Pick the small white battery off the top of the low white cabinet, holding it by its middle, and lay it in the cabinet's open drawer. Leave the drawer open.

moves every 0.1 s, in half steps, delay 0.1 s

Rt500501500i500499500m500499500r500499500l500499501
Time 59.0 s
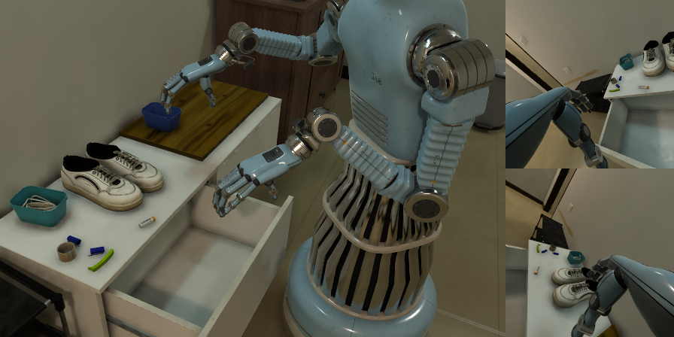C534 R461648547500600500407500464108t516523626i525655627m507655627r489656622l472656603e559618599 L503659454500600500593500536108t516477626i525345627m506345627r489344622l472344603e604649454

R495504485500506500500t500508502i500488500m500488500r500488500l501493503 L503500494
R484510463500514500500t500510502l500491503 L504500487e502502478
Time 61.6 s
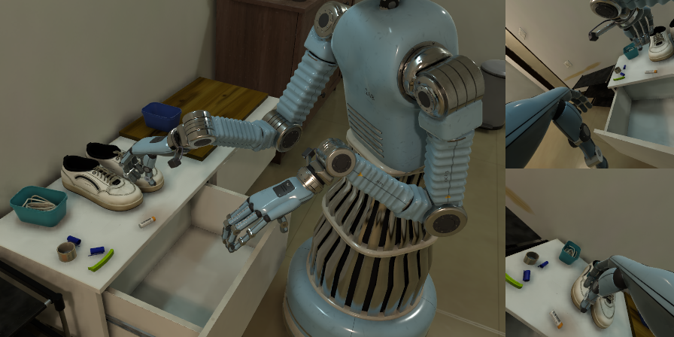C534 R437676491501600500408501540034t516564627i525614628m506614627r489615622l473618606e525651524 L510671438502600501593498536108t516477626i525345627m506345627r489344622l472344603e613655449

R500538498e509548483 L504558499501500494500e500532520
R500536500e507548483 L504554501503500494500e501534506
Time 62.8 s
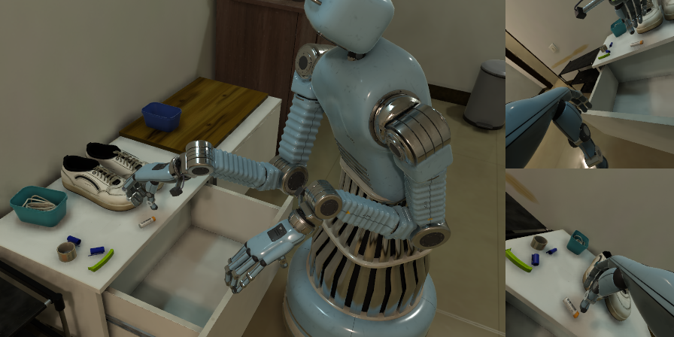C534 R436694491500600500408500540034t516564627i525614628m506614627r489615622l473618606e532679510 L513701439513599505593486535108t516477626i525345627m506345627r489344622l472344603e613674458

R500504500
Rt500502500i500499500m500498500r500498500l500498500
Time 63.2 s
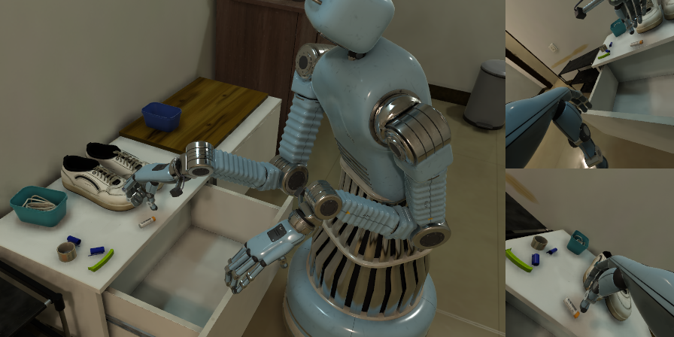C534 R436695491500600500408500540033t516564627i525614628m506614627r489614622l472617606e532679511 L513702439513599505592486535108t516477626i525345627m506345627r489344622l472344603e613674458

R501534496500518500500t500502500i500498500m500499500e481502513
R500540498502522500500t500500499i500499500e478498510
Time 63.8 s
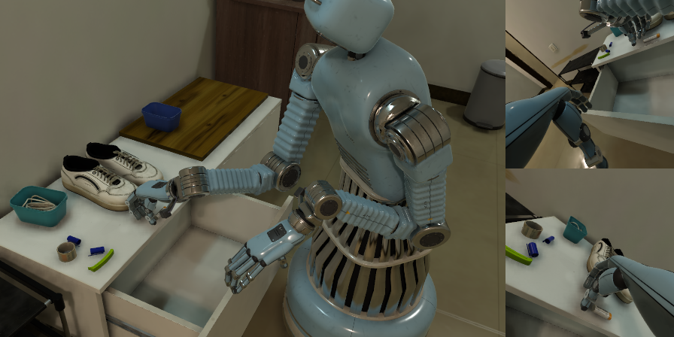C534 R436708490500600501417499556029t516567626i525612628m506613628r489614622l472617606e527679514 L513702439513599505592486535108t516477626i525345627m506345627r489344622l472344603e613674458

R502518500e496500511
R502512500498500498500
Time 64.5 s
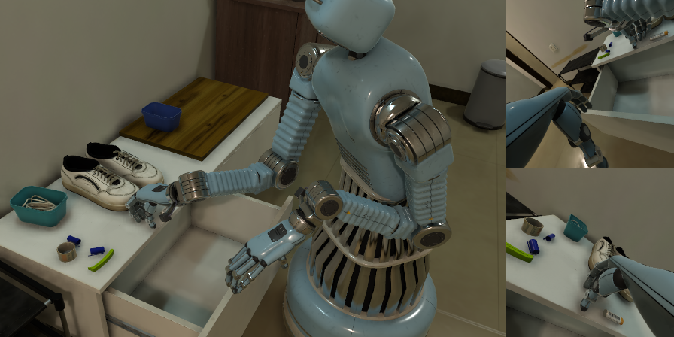C534 R436710490499600500417499556030t516566626i524612626m506613627r489614622l472617606e526679517 L513702439513599505592486535108t516477626i525345627m506345627r489344622l472344603e613674458

R513462519500494498500t500498501r500501500l500501500e484500546
R528464536500488500500t500499500i500499500m500500501e500504569
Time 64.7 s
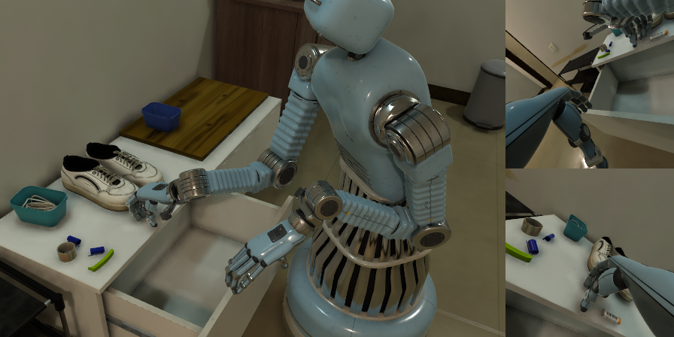C534 R436708491500600500417500556035t516564627i525616628m506615627r489615622l472618606e524679519 L513702439513599505592486535108t516477626i525345627m506345627r489344622l472344603e613674458

R536480549500486500500m500499500e523510575
R539496554500484498500e540510570
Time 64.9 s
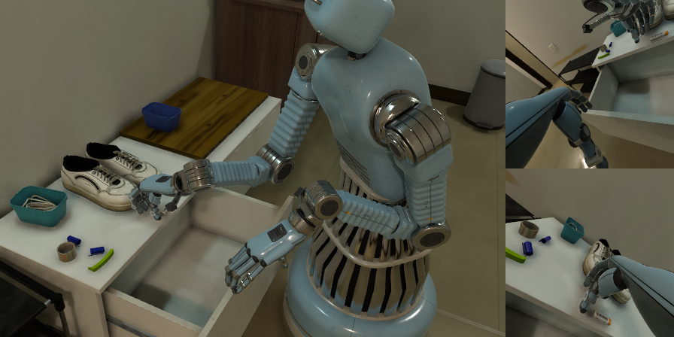C534 R439704494499600500415499552037t516563627i525616628m506616628r489616622l472618606e524679526 L513702439513599505592486535108t516477626i525345627m506345627r489344622l472344603e613674458

R536514547500488498500e544506559
R528530538
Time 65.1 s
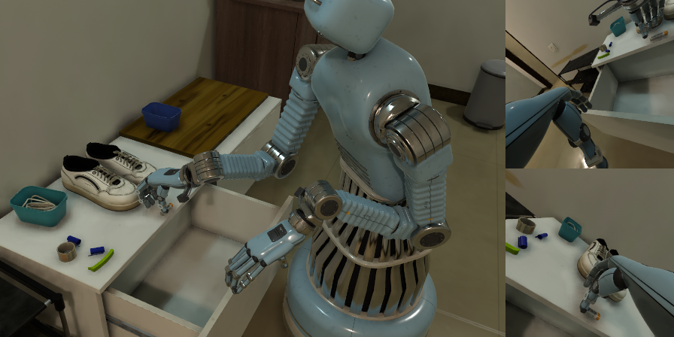C534 R443703500500600500412500547035t516563627i525615628m506615628r489616622l472618606e528680534 L513702439513599505592486535108t516477626i525345627m506345627r489344622l472344603e613674458

R516536521 L500500500
R506530509
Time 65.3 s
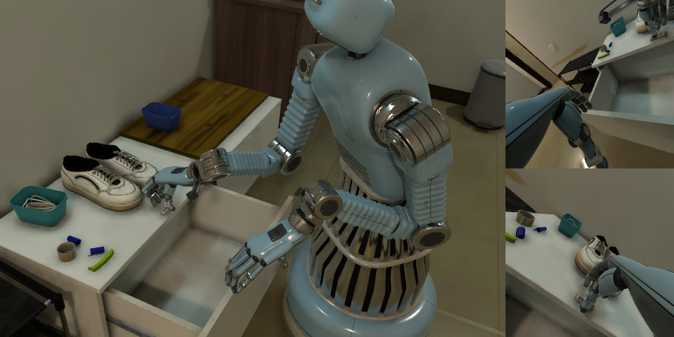C534 R447706504500600500411500545035t516563627i525615628m506615628r489616622l472618606e533681539 L513702439513599505593486535108t516477626i525345627m506345627r489344622l472344603e613674458

R502518502
hold
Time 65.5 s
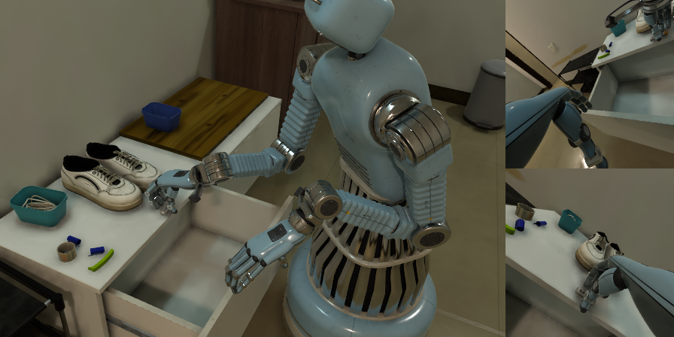C534 R447709505500600500411500545035t516563627i525615627m506615628r489616622l472618606e535681540 L513702439513599505592486535108t516477626i525345627m506345627r489344622l472344603e613674458

hold
R502508498t500505500i500495501m500495500r500495500l500495500
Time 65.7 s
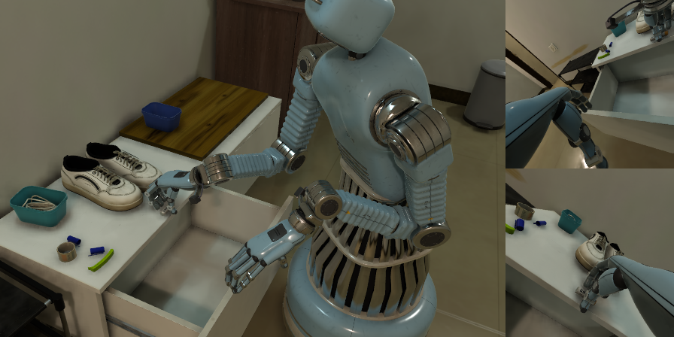C534 R447710505499600500411499545035t516563627i525614627m506614627r489616622l472618606e535681540 L513701439513599505592486535108t516477626i525345627m506345627r489344622l472344603e613674458

hold
Rm500495500r500495500l500495500
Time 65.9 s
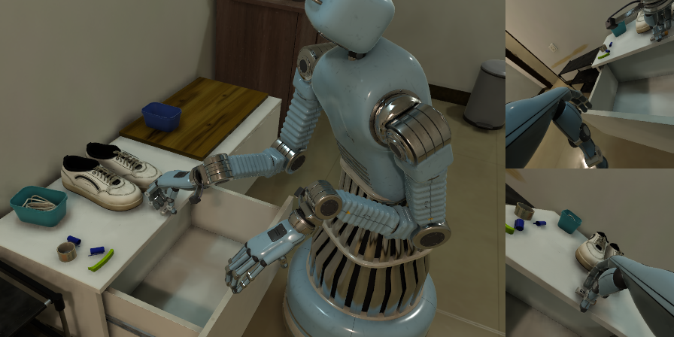C534 R447710506499600500411499546031t516566627i525614627m506612627r489613622l472616606e535681540 L513702439513599505592486535108t516477626i525345627m506345627r489344622l472344603e613674458

R502508498t500504501i499495500m500495500r500495500l500495500
Rt500506499i499495500m500495500r500495500l500495500
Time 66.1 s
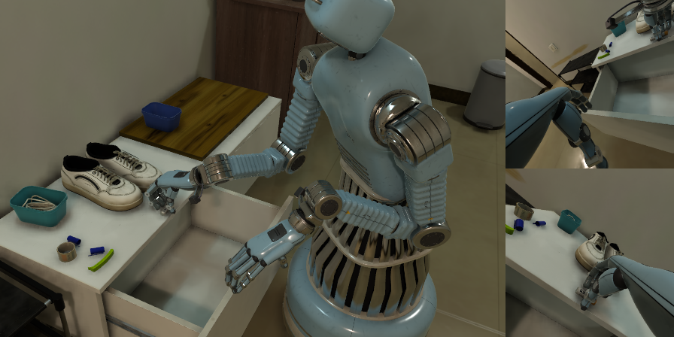C534 R447710506499600500411499546026t517568627i525612627m506609628r489610622l472613606e535681540 L513702439513599505592486535108t516477626i525345627m506345627r489344622l472344603e613674458

Ri500495500m500495500r500495500l500495500
Ri500495501m500495500r500495500l500495500
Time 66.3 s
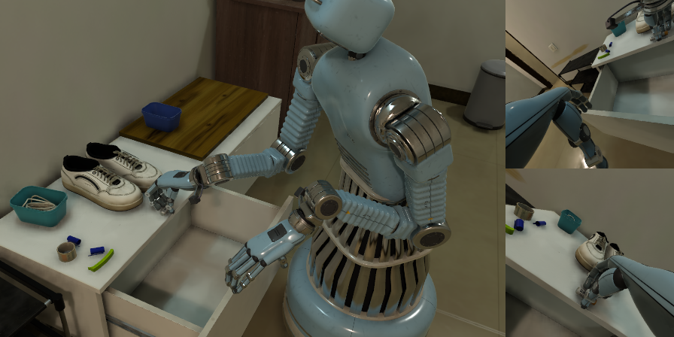C534 R447710505499600500411499546020t516572627i525610627m506606627r489607622l472609606e535681540 L513702439513599505592486535108t516477626i525345627m506345627r489344622l472344603e613674458

Rm500495500r500495500l500495500
Ri500495500m500495500r500495500l500495500
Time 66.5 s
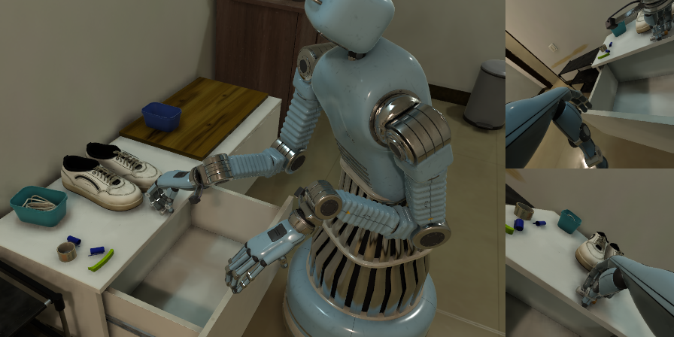C534 R447710506499600500411499546016t517573626i525609627m506603627r489604623l472606606e535681540 L513702439513599505592486535108t516477626i525345627m506345627r489344622l472344603e613674458

Rt499498501i500495500m500500499r500495500l500495500
Rt500495501i500495500m500501500r500495500l500495500
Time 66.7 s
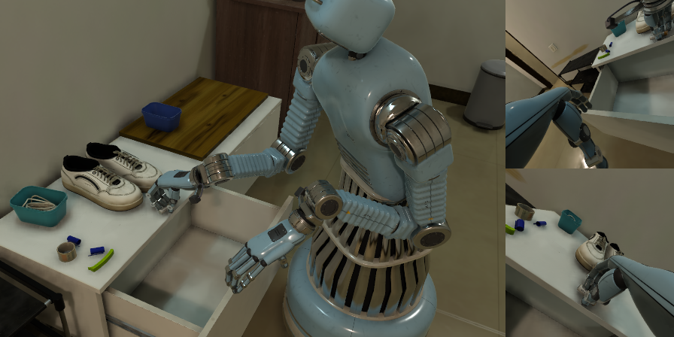C534 R447709505499600500411499545012t516575626i525605627m506601628r489601623l472603606e535681540 L513701439513599505592486535108t516477626i525345627m506345627r489344622l472344603e613674458

Ri500495500r500495500l500495500
Rt500497501i499500500m500499500r500499500l501500500
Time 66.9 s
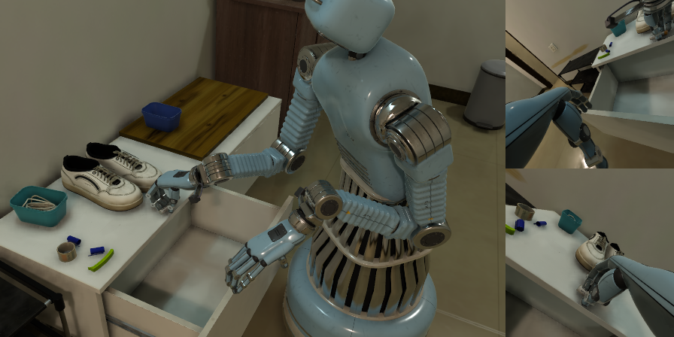C534 R447709505499600500411500545013t516574627i525603628m506602627r489598623l472600606e535681540 L513702439513599505592486535108t516477626i525345627m506345627r489344622l472344603e613674458

Rt499500500i499500499
R504506499t500502499i499499499m500498499l500502500
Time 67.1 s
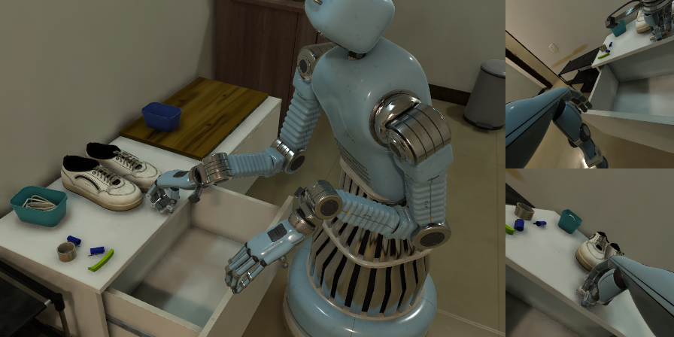C534 R447709505500600500411500545013t516574627i525603628m506602627r489597623l472599606e535681540 L513702439513599505592486535108t516477626i525345627m506345627r489344622l472344603e613674458

R502492498
R502474500t500503498i500495500m500496500r500499500l500497500
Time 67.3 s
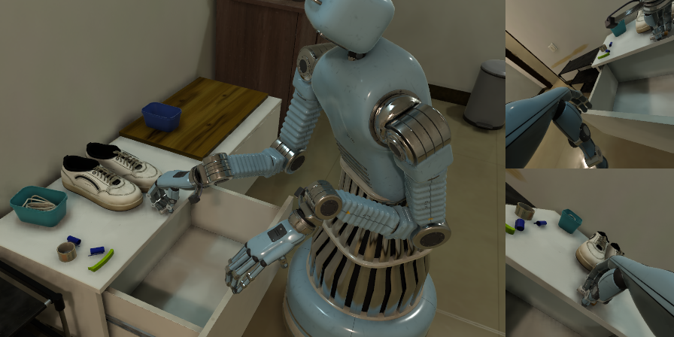C534 R447710505500600500411500545012t516574627i524603627m506602627r489598623l473601606e535681540 L513702439513599505592486535108t516477626i525345627m506345627r489344622l472344603e613674458

R500448500
R500442500
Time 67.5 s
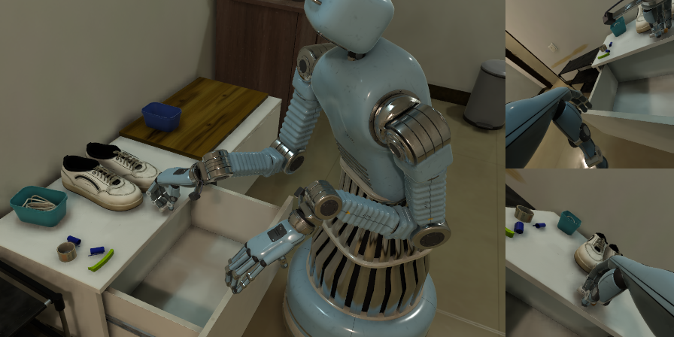C534 R447706505500600500411500545011t516574626i525602627m506600627r489597623l472599606e534681540 L513702439513599505592486535108t516477626i525345627m506345627r489344622l472344603e613674458

R500464500
hold
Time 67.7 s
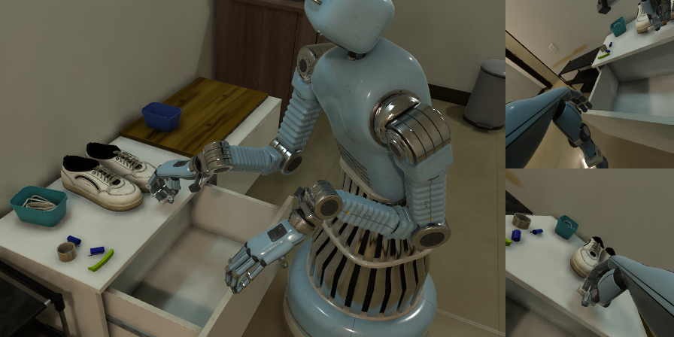C534 R447700505500600500411500545010t516574626i525601628m507600628r489597623l473598606e532681539 L513701439513599505592486535108t516477626i525345627m506345627r489344622l472344603e613674458

hold
R515504484500490500500e506500511
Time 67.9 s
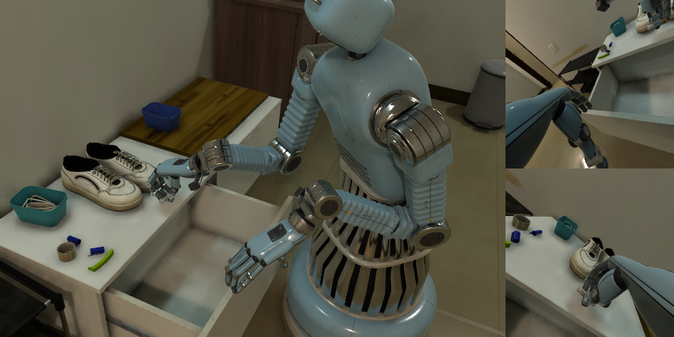C534 R447699505500600500411500545010t516574626i525601628m507600628r489597623l473598606e532681538 L513702439513599505592486535108t516477626i525345627m506345627r489344622l472344603e613674459

R530508469500480500500e517500517
R540512459500474500500e527502521
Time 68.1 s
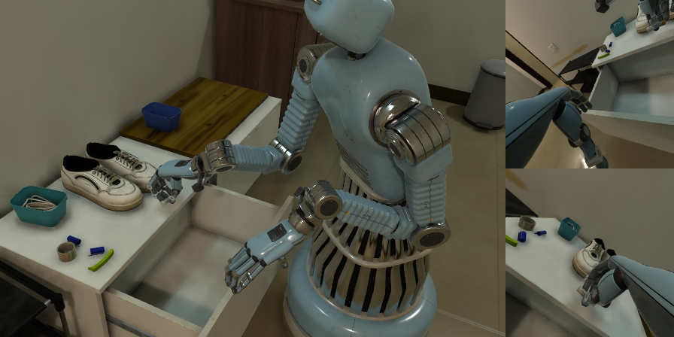C534 R449700503500600500409500541010t516574626i525601628m507600628r489597623l473598606e532681539 L513702439513599505592486535108t516477626i525345627m506345627r489344622l472344603e613674458

R545516453500468500500
R545520453500464500500
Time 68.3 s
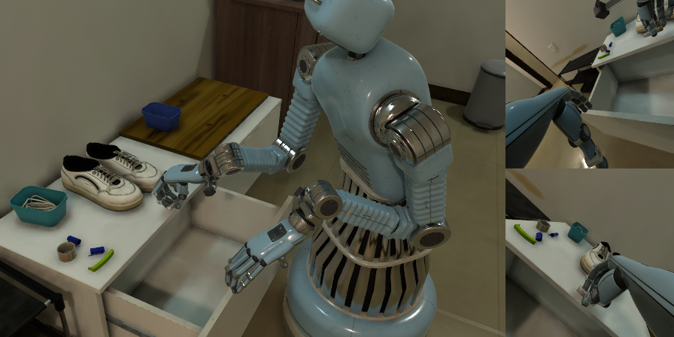C534 R454701498500600501405499531010t516574626i525601628m507600628r489597623l473598606e535681541 L513702439513599505592486535108t516477626i525345627m506345627r489344622l472344603e613674458

R543524455498462500500
R538528458498464498500
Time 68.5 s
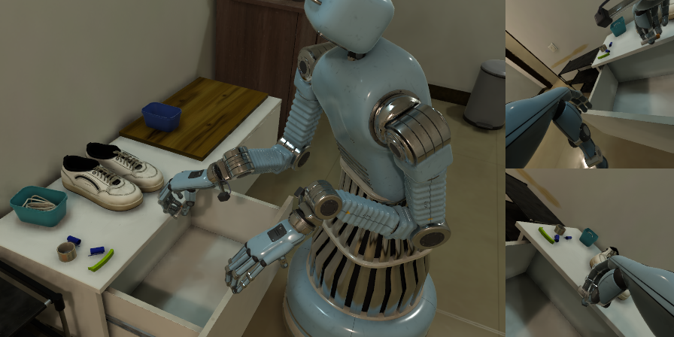C534 R459704493499600501401499517010t516574626i525601628m507600628r489597623l473598606e539681545 L513702439513599505592486535108t516477626i525345627m506345627r489344622l472344603e613674458

R533534463500464498500
R528538467500464500500e504488545
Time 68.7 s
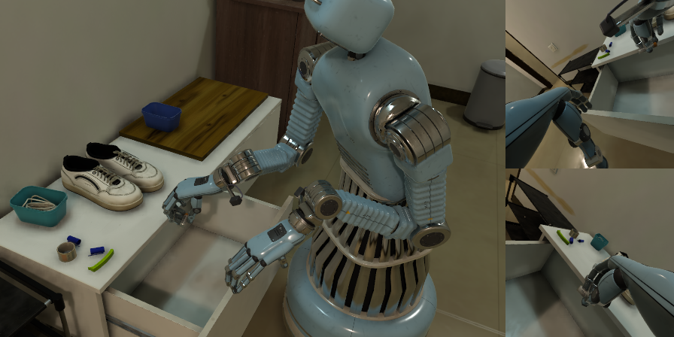C534 R463707488500600501400500504010t516574626i525601628m507600628r489597623l473598606e541680548 L513702439513599505592486535108t516477626i525345627m506345627r489344622l472344603e613674458

R524542470498464500500
R519548475498462500500
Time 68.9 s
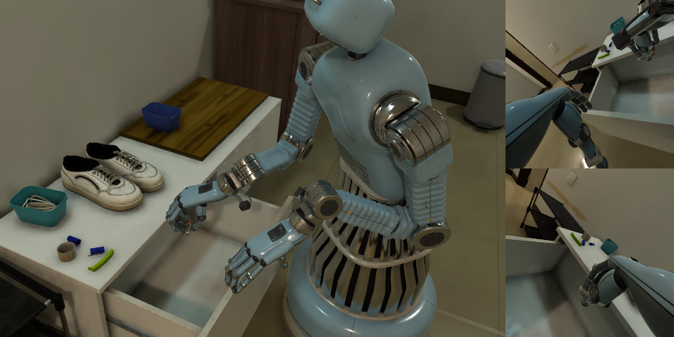C534 R466711485500600501401500490010t516574626i525601628m507600628r489597623l473598606e542679553 L513701439513599505592486535108t516477626i525345627m506345627r489344622l472344603e613674458

R516552479498462500500
R509552481498464500500
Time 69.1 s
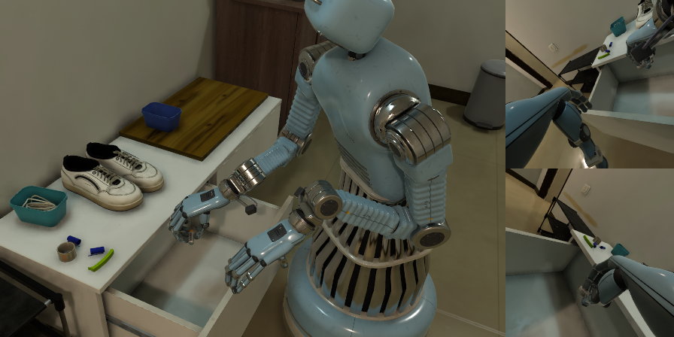C534 R468717482500600501403500475010t516574626i525601628m507600628r489597623l473598606e541678557 L513702439513599505592486535108t516477626i525345627m506345627r489344622l472344603e613674458

R507554485498464500500
R502558488498464500500
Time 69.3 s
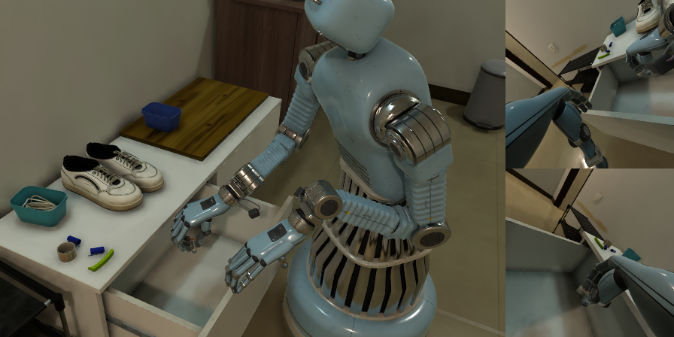C534 R469723480500600501407500462010t516574626i525601628m507600628r489597623l473598606e539676562 L513702439513599505592486535108t516477626i525345627m506345627r489344622l472344603e613674458

R498560489500464500500
R495562493500464500500
